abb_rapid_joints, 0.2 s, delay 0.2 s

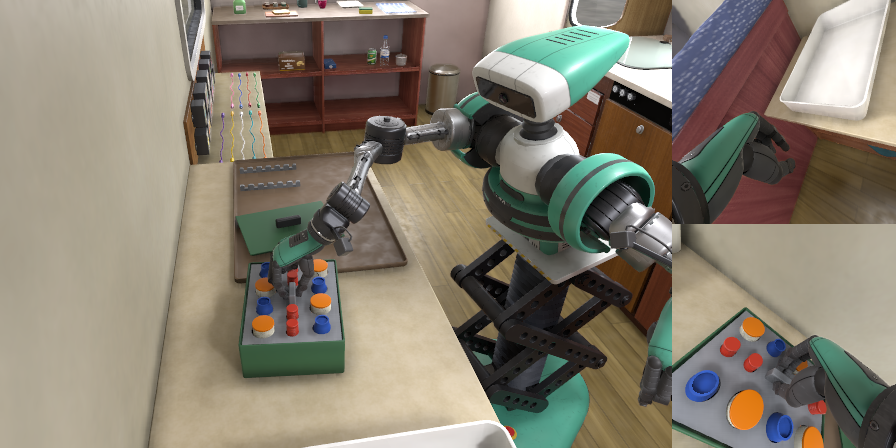R joints 109 -2 -90 57 56 -82 75, 677 65 104, 3 -3 -100, 97 -25 4, 8, tips 16 34 124, 24 58 125, 7 57 125, -10 43 56, -22 42 51. L joints -30 57 90 126 68 -105 30, 309 549 204, 0 0 -100, -78 -63 0, 4, tips 15 -33 124, 16 -61 125, 6 -43 74, -10 -40 66, -21 -39 60. Torso joints 153. Base. Camera 870 850 779, -29 -79 -54, -94 34 0
T_ROB_R: MoveAbsJ [108.6,-1.6,-90.4,57.3,55.8,-82.0,74.9], vmax, fine, tool0;
T_ROB_R: g_MoveTo 8.1;
T_ROB_R: Set_thumb [15.9,34.5,124.2];
T_ROB_R: Set_index [24.1,58.0,125.3];
T_ROB_R: Set_middle [6.8,57.3,125.3];
T_ROB_R: Set_ring [-10.1,43.2,55.7];
T_ROB_R: Set_little [-22.0,42.0,51.1];
T_ROB_L: MoveAbsJ [-30.4,56.9,90.0,126.0,67.8,-104.8,29.8], vmax, fine, tool0;
T_ROB_L: g_MoveTo 4.4;
T_ROB_L: Set_thumb [15.0,-32.6,124.3];
T_ROB_L: Set_index [15.9,-60.7,125.3];
T_ROB_L: Set_middle [6.1,-43.4,74.1];
T_ROB_L: Set_ring [-10.0,-40.3,66.5];
T_ROB_L: Set_little [-21.1,-39.4,59.5];
Set_torso [153.4];
Set_base [0.0,0.0,0.0];

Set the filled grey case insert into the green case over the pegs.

T_ROB_R: MoveAbsJ [107.5,-1.1,-90.4,57.8,55.3,-81.2,75.5], vmax, fine, tool0;
T_ROB_R: g_MoveTo 0.0;
T_ROB_R: Set_thumb [18.0,57.8,114.8];
T_ROB_R: Set_index [21.8,46.9,121.1];
T_ROB_R: Set_middle [5.5,44.6,118.6];
T_ROB_R: Set_ring [-10.2,43.5,55.4];
T_ROB_R: Set_little [-21.6,42.0,51.2];
T_ROB_L: g_MoveTo 4.1;
T_ROB_L: Set_thumb [15.5,-33.3,124.3];
T_ROB_L: Set_index [15.8,-60.6,125.2];
T_ROB_L: Set_middle [6.1,-43.5,74.2];
T_ROB_L: Set_ring [-10.1,-40.3,66.4];
T_ROB_L: Set_little [-20.7,-39.4,59.7];
Set_base [0.0,0.1,0.0];
